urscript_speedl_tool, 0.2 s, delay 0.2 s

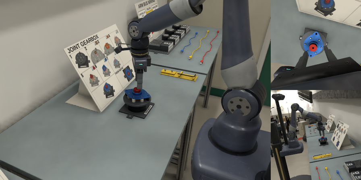R 15 458 841, -1 100 0, -10 -1 99, 56. Base. Camera 584, 0 51 86, 100 0 0

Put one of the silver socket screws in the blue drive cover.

speedl(in_tool([-0.123, 0.194, 0.012, 0.01, -0.04, 0.40]), a=5)
rq_move(125)
set_base([0.000, 0.000, 0.00])
